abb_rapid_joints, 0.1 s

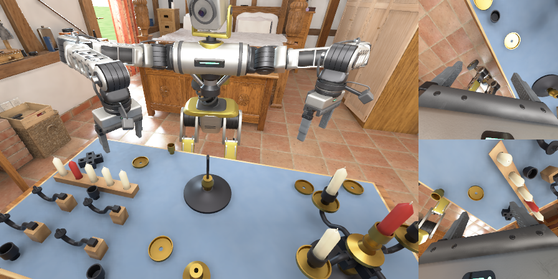R joints 107 41 -102 94 102 -101 -1, 445 -229 139, -13 -19 -97, 80 -61 1, 92. L joints 123 74 -110 114 -77 97 -100, 370 340 166, 0 0 -100, 66 -75 0, 110. Torso joints 351. Base. Camera 895 63 488, -81 -6 -59, -8 100 1
T_ROB_R: MoveAbsJ [106.7,41.2,-102.5,94.3,101.7,-101.1,-1.2], vmax, fine, tool0;
T_ROB_R: g_MoveTo 92.1;
T_ROB_L: MoveAbsJ [123.3,74.4,-110.2,114.0,-77.3,97.5,-100.0], vmax, fine, tool0;
T_ROB_L: g_MoveTo 110.0;
Set_torso [351.4];
Set_base [0.0,0.0,0.0];

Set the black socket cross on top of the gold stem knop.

T_ROB_R: MoveAbsJ [106.1,47.3,-105.6,101.9,93.1,-100.6,-21.9], vmax, fine, tool0;
T_ROB_L: MoveAbsJ [123.4,74.4,-110.2,114.0,-77.3,97.6,-99.9], vmax, fine, tool0;
